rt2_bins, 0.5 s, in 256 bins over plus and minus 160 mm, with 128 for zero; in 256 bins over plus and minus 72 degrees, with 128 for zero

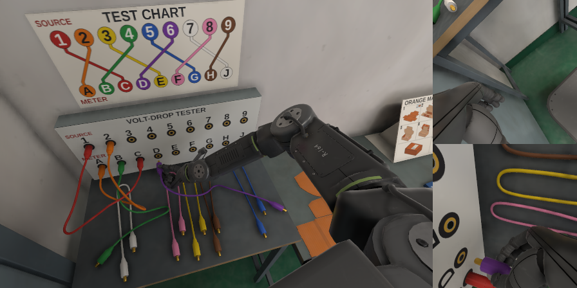R 599 -46 974, 72 69 4, -3 9 -100, 14, tips 14 26 104, 19 53 105, 6 53 104, -9 36 47, -18 35 43. L 124 222 793, -34 6 -94, -94 4 34, 81, tips 13 10 103, 18 -89 104, 3 -90 105, -11 -90 102, -24 -88 86. Base. Head -26 47. Camera 124 -35 1573, 61 -30 -73, -43 -90 0

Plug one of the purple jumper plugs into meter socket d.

0 132 127 128 128 123 126 255 128 128 128 128 128 128 128 128 128 128 128 128 128 128 128 128 128 128 128 128 128 0 128 128 128 128 128 128 128 128 128 128 128 128 128 128 128 128 128 128 128 128
